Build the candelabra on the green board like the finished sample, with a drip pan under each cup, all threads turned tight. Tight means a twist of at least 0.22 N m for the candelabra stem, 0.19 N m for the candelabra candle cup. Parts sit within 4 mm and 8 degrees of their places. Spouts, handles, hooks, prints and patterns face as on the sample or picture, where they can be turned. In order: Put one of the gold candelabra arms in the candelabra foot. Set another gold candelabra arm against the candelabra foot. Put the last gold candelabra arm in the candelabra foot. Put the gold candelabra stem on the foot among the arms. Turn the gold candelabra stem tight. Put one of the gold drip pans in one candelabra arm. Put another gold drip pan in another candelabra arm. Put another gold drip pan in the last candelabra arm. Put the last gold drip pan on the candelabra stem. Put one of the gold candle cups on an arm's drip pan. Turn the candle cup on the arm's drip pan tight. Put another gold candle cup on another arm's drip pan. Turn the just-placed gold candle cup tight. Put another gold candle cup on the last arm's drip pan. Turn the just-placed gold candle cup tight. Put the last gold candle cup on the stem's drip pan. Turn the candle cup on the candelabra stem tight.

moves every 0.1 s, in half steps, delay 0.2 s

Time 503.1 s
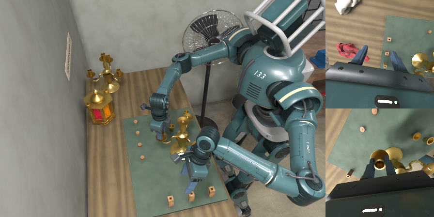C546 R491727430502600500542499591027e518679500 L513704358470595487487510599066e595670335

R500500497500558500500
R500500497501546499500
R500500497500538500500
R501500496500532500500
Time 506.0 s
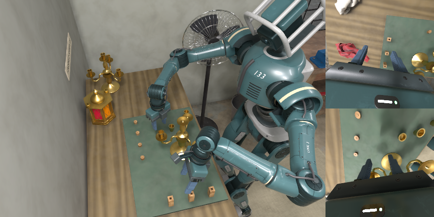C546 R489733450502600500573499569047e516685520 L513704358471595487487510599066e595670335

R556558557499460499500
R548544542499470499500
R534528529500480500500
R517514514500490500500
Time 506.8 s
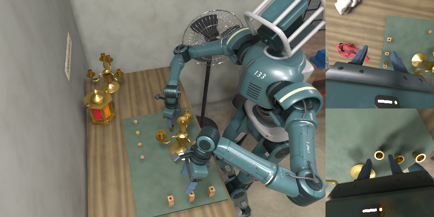C546 R504750469501600499539500592047e522694542 L513704358470595487487510599066e595670335

R499514499
R497530500501500501500
R497544500
R500546500
R500538500
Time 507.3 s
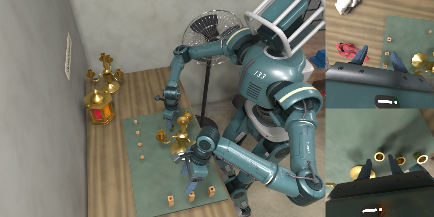C546 R504753469501600500540500592047e522695541 L513704358470595487487510599066e595670335

R501526499
R500514500
hold
hold
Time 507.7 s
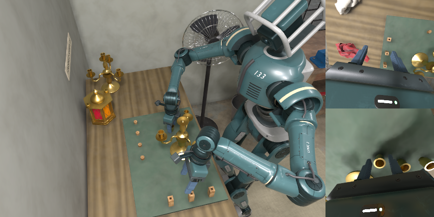C546 R504762469501600500539499592047e523698540 L513704358470595487487510599066e595670335

R500498500500500500469
hold
hold
hold
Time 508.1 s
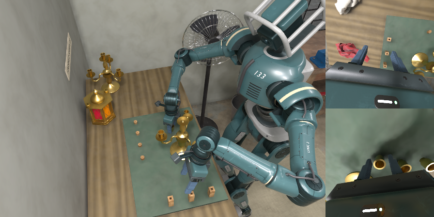C546 R504762469501600500539499592038e523698540 L513704358470595487487510599066e595670335

hold
hold
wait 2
R500478500
R500452500
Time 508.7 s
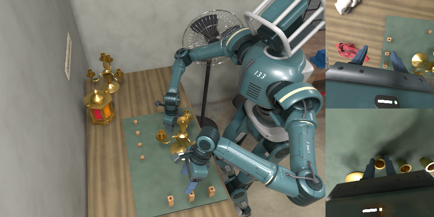C546 R504762469501600500540499592027e523698540 L513704358470595487487510599066e595670335

R499422499
R500406500
R500402500
R500414500500496500500
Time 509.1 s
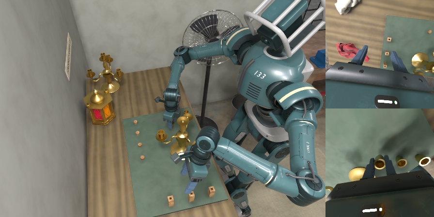C546 R504749469500600500539500592027e521692542 L513704358471595487487510599066e595670335

R501434499500478500500
R501452499500458500500
R507462496500444500500
R513464495500436500500
